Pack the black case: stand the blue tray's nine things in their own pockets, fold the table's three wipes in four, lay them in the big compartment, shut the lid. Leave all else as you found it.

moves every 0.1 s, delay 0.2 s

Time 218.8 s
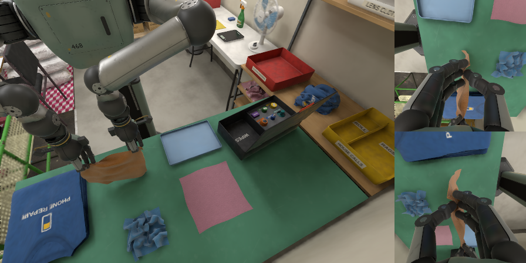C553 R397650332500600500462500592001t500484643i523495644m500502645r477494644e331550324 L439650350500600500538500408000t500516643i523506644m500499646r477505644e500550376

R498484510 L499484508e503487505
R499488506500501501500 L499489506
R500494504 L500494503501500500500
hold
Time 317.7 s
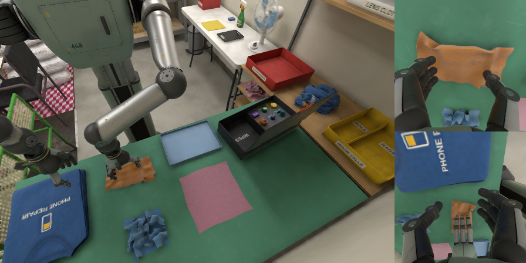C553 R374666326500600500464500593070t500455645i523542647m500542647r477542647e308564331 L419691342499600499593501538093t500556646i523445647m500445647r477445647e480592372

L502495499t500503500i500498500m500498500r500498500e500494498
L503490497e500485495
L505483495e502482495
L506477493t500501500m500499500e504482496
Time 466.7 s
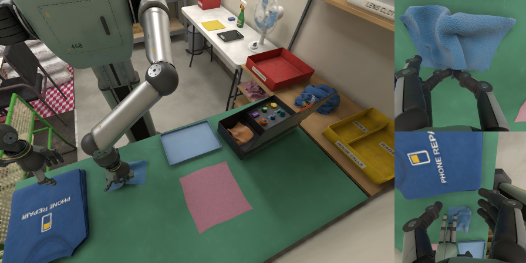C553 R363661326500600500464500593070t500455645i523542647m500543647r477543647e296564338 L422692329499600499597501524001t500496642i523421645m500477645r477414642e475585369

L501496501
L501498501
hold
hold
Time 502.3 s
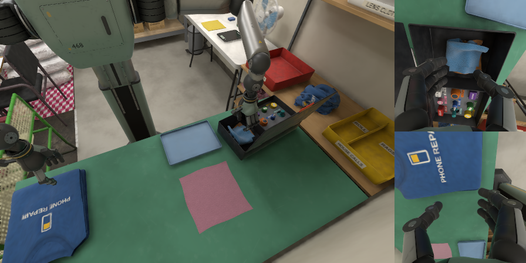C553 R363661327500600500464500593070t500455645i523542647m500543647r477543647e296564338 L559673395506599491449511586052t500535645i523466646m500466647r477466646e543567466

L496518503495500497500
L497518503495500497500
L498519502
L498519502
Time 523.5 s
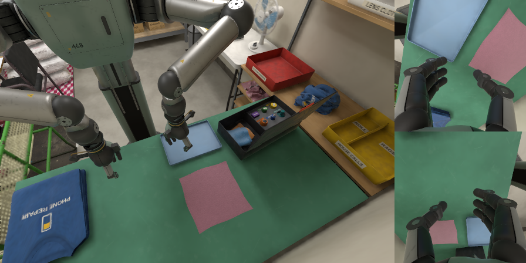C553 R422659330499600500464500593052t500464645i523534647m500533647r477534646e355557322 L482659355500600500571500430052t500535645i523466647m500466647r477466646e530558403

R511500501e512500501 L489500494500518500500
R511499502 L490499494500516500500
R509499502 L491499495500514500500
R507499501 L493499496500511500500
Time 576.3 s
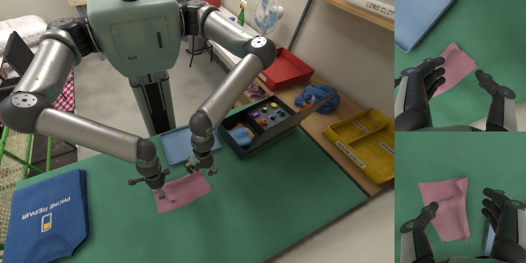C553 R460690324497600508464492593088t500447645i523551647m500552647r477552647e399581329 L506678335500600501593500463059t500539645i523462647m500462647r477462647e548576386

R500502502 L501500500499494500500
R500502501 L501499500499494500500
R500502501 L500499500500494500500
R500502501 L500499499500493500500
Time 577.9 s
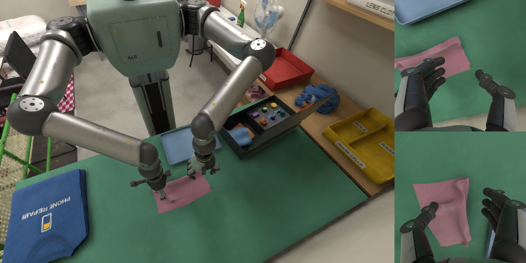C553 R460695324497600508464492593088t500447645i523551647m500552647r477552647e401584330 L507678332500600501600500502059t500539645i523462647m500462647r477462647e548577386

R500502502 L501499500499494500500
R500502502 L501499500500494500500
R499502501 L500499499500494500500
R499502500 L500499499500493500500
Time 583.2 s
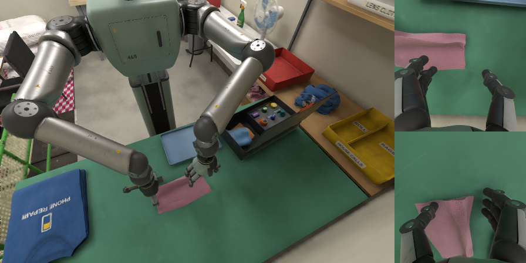C553 R453700320497600507464492593088t500446645i523551647m500552647r477552647e395586329 L509678330500600500593500537111t500564648i523416641m500436649r477416641e548578385

Lt500504498r500493494
Lm500501500r500494495
R499497501 L498499500t500497499m500504500r500496497
R499493501 L496499498500501500500t500494500m500507500
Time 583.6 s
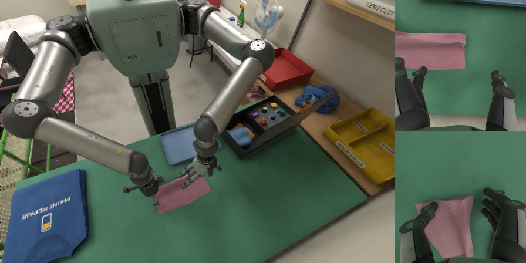C553 R453700320497600507464492593088t500446645i523551647m500552647r477552647e395586329 L509678330500600500593500537126t500574646i523399630m500427647r477401632e548578385

R499488500501500501500 L494500497t500491500m500509500
R498484499 L493500496499500500500t500489500m500510500
R497483498t500501500 L491501495t500490500m500511500
R496484499 L491502495t500492500m500511500
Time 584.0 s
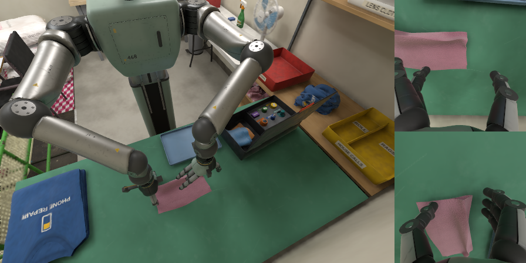C553 R452698320497600508464491593089t500446645i523551647m500552647r477552647e395585329 L507678329500600501593500536118t500569645i523398629m500434647r477397629e546578384

R494486498 L491502496t500494500m500511500
R492487497 L490502496t500494500m500511500
R490489496499500500500 L490503495t500494500m500504500
R488490495 L491503496t500493499m500504500
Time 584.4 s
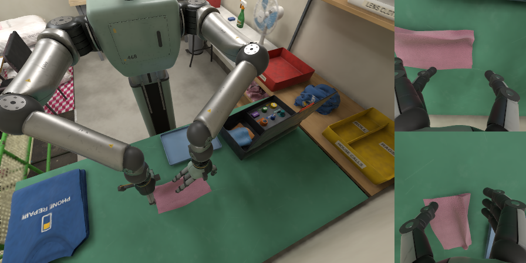C553 R450691318496600508464491593088t500446645i523551647m500552647r477552647e391580329 L503679326500600500593500536092t500558646i523398629m500448647r477397629e541580382

R487491495499500499500 L492503496t500492499
R486492495498500499500 L491503496t500501500i500501501m500506500r500501501
R486492495 L491502496t500503500i500499500m500500499r500501500
R487492495499500500500 L490502496t500501500m500501500r500501500
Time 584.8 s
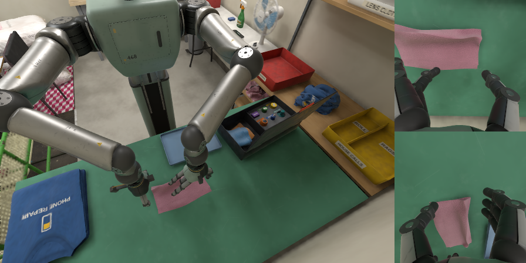C553 R446687316497600507464493593088t500446645i523551647m500552647r477552647e386578329 L500681324500600500593500536082t500552645i523398629m500453647r477397629e538581380

R487491495499500500500 L491502496t500495500m500499500r500499499
R486491495498500500500 L491503496t500494500i500501501m500507500r500499500
R486492495 L492503496t500498500m500499500r500499500
R487492495499500499500 L492504497t500497500i500499499m500499500
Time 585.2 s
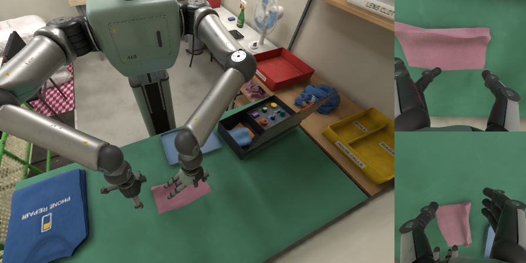C553 R440684313498600505464495593088t500446645i523551647m500552647r477552647e380575329 L496682321500600500593500536081t500553645i523398629m500454647r477398629e533582378

R487492495498500499500 L493505497i500499499
R487491495 L493505497
R487491495499500500500 L493505497
R487491495499500500500 L494506497
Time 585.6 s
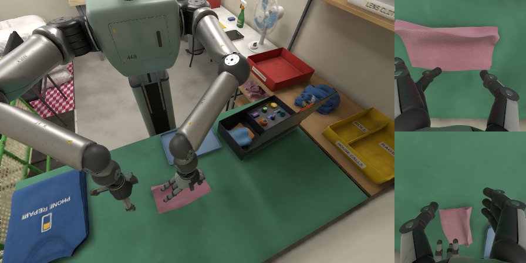C553 R433680310499600502464498593088t500446645i523551647m500552647r477552647e372573331 L492685319500600500593500536076t500548645i523398630m500455647r477397629e527584376

R488492495499500500500 L494507497
R487492494 L494508498
R488492495 L495507498
R489492495 L496506498
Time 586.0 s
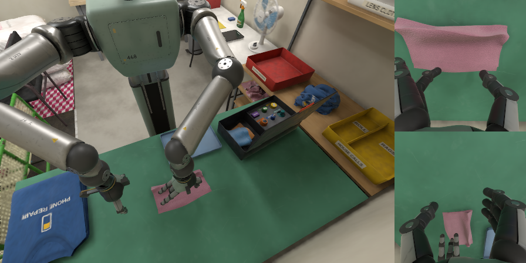C553 R428677307499600501464499593088t500446645i523551647m500552647r477552647e368571332 L489687317500600500593500536076t500548645i523399630m500455647r477397629e524586375

R492494497 L497505499
R494496498 L498503501
R497497499 L499501501
L500500501
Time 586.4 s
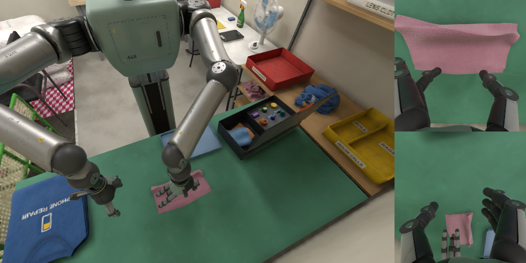C553 R423675304500600501464499593088t500446645i523551647m500552647r477552647e364570333 L487691315500600500593500536076t500548645i523399630m500455647r477397629e520589374

hold
hold
hold
hold
hold
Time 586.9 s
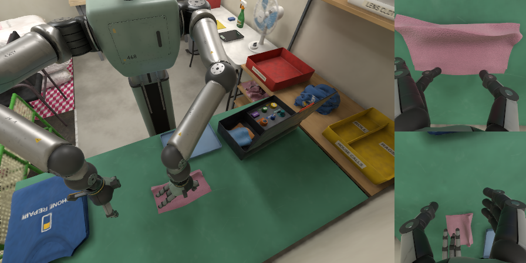C553 R422674304499600501464499593088t500446645i523551647m500552647r477552647e364570333 L486691315500600500593500536076t500548645i523399630m500455647r477397629e519589374

hold
R501498502
hold
R501499501
hold
Re501505500 L501500502
L500503503
L500506503500499501500
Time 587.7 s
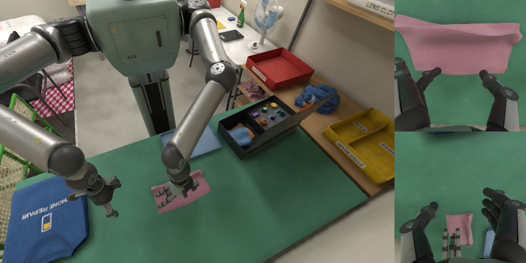C553 R422674304499600501464499593088t500446645i523551647m500552647r477552647e364570333 L486691315500600500593500536076t500548645i523399630m500455647r477397629e519589374

L500508503500498501500
L500512505
L500512504499499500500
L500511503
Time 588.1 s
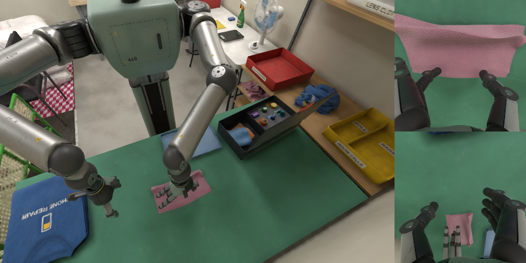C553 R422674304499600501464499593088t500446645i523551647m500552647r477552647e363571333 L486695316499600500592501538076t500548645i523399630m500455647r477397629e520592374

L500509503
L500505502
hold
L501500502
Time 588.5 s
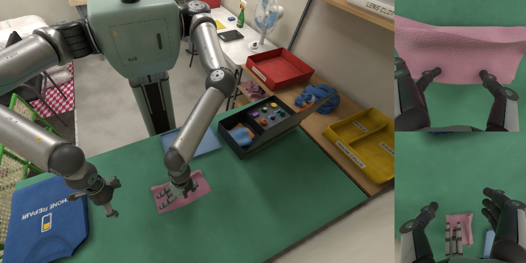C553 R422674304499600501464499593088t500446645i523551647m500552647r477552647e363571333 L486700316499600499592501539076t500548645i523399630m500455647r477397629e520595375

hold
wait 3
L500500501
L500501501
L500501502
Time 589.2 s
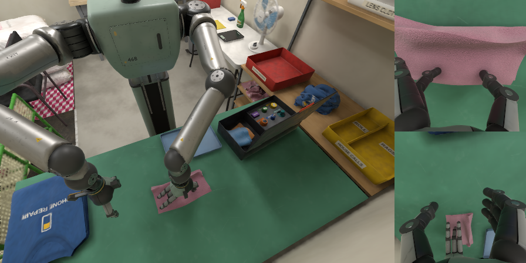C553 R422674304499600501464499593088t500446645i523551647m500552647r477552647e363571333 L486700317499600499592501539076t500548645i523399630m500455647r477397629e520596375

hold
L501501502
L501501500
L501500499m500499500
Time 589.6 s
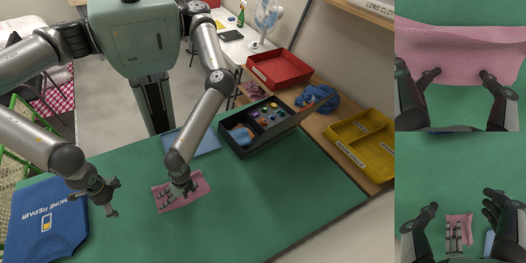C553 R422674304499600501464499593088t500446645i523551647m500552647r477552647e363571333 L486701316499600499592501539076t500548645i523399630m500455647r477397629e519596375

L502500498
L502501498t500500499
L502501498
L502500498
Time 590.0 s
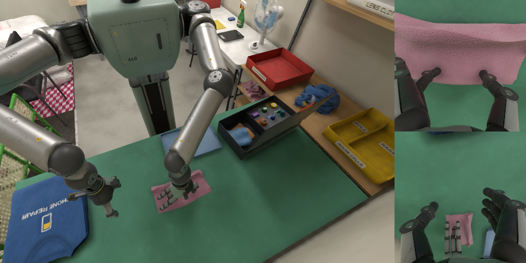C553 R422674304499600501464499593088t500446645i523551647m500552647r477552647e363571333 L486701315499600499592501539076t500547645i523399630m500454646r477397629e518596375

hold
hold
hold
L501498501t500500501
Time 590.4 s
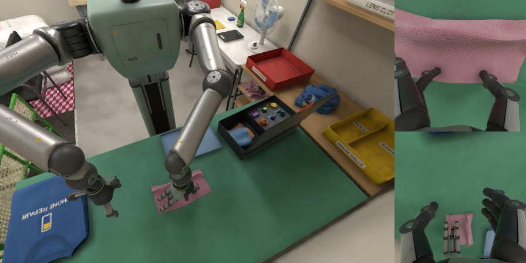C553 R422674304499600501464499593088t500446645i523551647m500552647r477552647e363571333 L487701315499600499592501539076t500548644i523399630m500454646r477397629e517596374

L501496500500499500500
L502495498
L502494496
L503496495m500501500
L503498494
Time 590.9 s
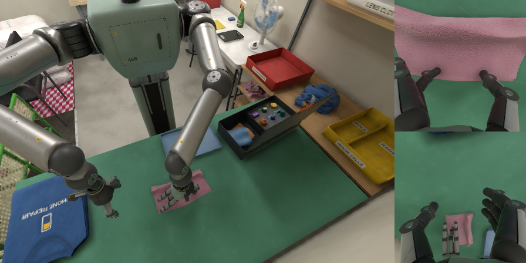C553 R422674304499600501464499593088t500446645i523551647m500552647r477552647e363571333 L487699313499600499592501539077t500548645i523399630m500453646r477397629e517596374

L503500495
L503501496
L502502498
L501502500
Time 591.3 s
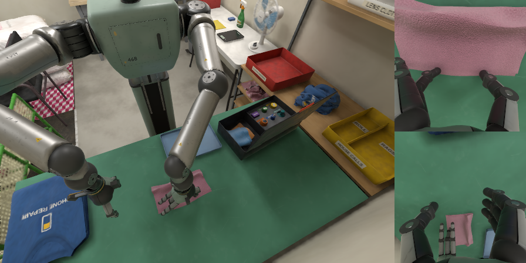C553 R422674304499600501464499593088t500446645i523551647m500552647r477552647e363571333 L488699310499600500592501539076t500548645i523399630m500454646r477397629e514596374

L501501501
hold
hold
hold
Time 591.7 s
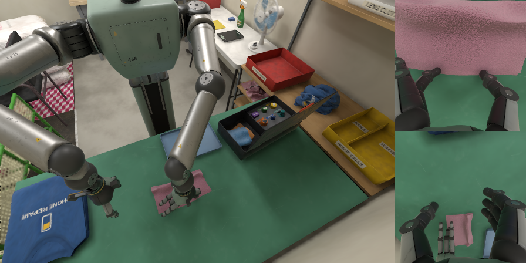C553 R422674304499600501464499593088t500446645i523551647m500552647r477552647e363571333 L489700309499600500592501539076t500548645i523399630m500454646r477397629e512597374

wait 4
L501500503
L501501503
L501502503
L500503503
L500503503
hold
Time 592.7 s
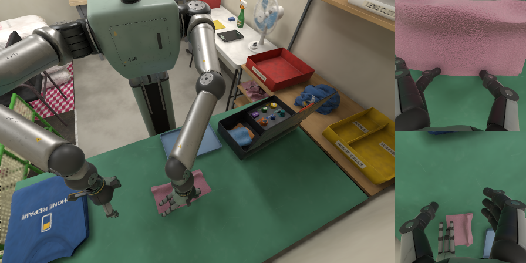C553 R422674304499600501464499593088t500446645i523551647m500552647r477552647e363571333 L489701310499600499592501539076t500548645i523399630m500454646r477397629e512597374

R501499501
L501502503
Lt500499500m500500501
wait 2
Lt500497500m500504500
Lt500494500m500508500
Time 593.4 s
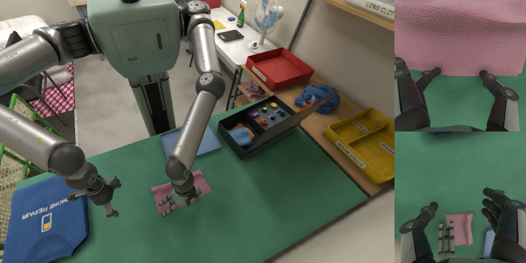C553 R422674304499600501464499593088t500446645i523551647m500552647r477552647e363571333 L489701310499600499592501539076t500548645i523399630m500454646r477397629e512597374

L500502503t500491500m500511500
Lt500489500m500512500
Lt500489500m500500501
Lt500489500m500499500
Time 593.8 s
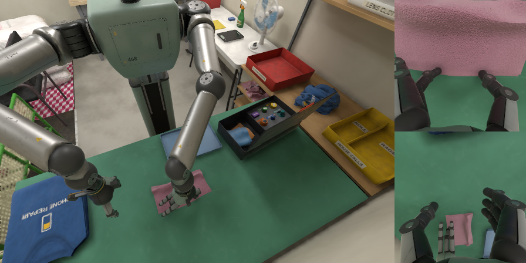C553 R422674304499600501464499593088t500446645i523551647m500552647r477552647e363571333 L489701310499600499592502539072t500545645i523399630m500456647r477397629e512597374

Lt500489500
Lt500488500
L499501502t500488500
Lt500497499
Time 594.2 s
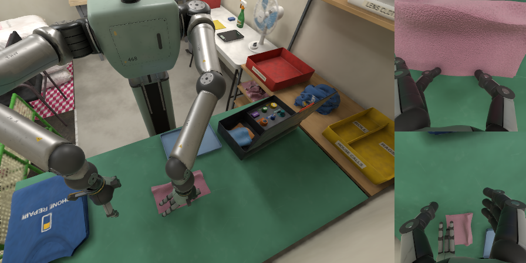C553 R423674304499600501464499593088t500446645i523551647m500552647r477552647e363571333 L489701310499600499592501540066t500537645i523399630m500454647r477397629e512597374

L499502502t500494498i500501500m500513499r500501501
Lt500488497i500503503m500523498r500505504
Lt500484496i500506505m500528496r500507506
Lt500484496i500506505m500525496r500507505
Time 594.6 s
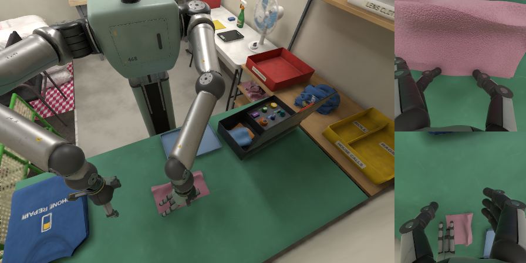C553 R422674304499600501464499593088t500446645i523551647m500552647r477552647e363571333 L489701310499600499592501539059t500533645i523400632m500457646r477398630e512597374

Lt500485496i500507505m500520495r500506505
L501500502t500486497i500506504m500514496r500506505
L501501502t500489498i500504503m500509498r500507504
Lt500493500i500505503m500503501r500506504
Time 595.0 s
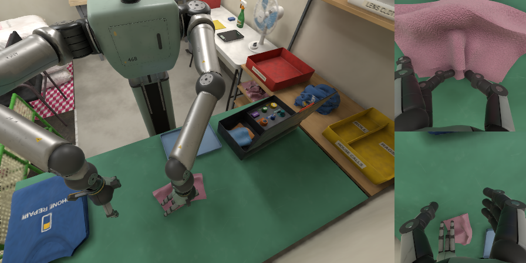C553 R422674304499600501464499593088t500446645i523551647m500552647r477552647e363571333 L489702310499600500592501539011t500515641i523409638m500486641r477406637e512598374

L500500502t500498502i500505503m500498503r500505503
L500501502t500500503i500503502m500495503r500507504
Li500501501m500495503r500504502
L499502503i500499499m500495502r500501500
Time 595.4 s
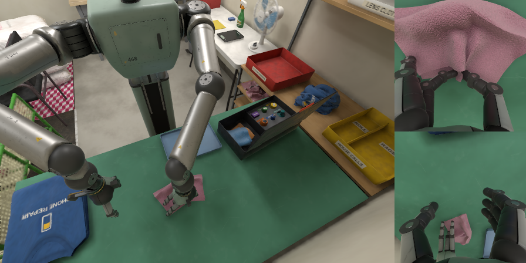C553 R422674304499600501464499593088t500446645i523551647m500552647r477552647e363571333 L489702310499600499592501539005t500510641i523414641m500487643r477412641e512598374

Lt500501502i500495496m500495502r500497498
Li500492494m500495502r500494496
L499502502t500502502i500489492m500495502r500492495
Li500489492m500495502r500492495
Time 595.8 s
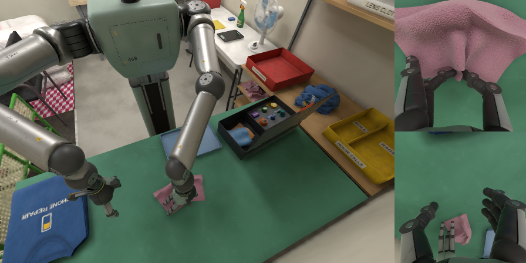C553 R422674304499600501464499593088t500446645i523551647m500552647r477552647e363571333 L489701310499600499592501540007t500509642i523414642m500485644r477415641e512598374

Li500491493r500492495
L500502503i500493494r500494496
Li500494495m500495502r500495496
hold
